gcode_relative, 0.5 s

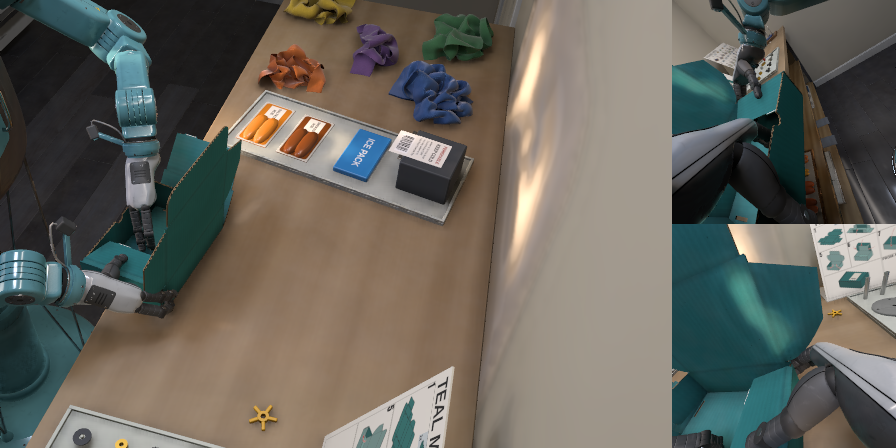R 479 -100 920, 8 82 -57, 93 -27 -26, 92, tips 20 -8 124, 21 98 125, 4 99 125. L 401 58 880, -2 5 -100, -43 90 5, 96, tips 15 8 123, 21 -106 124, 4 -103 125. Base. Camera 905 -796 1883, -11 69 -72, 97 22 7

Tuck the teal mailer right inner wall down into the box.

T1 G91 G1 X5.4 Y-7.1 Z-1.6 A-4.0 B0.3 C-7.7 S78.8
T2 G91 G1 X0.0 Y0.0 Z0.0 A0.0 B0.0 C0.0 S95.9
T2 M100 (thumb) 0.9 0.2 -0.2
T2 M100 (middle) 0.2 -3.6 -0.1
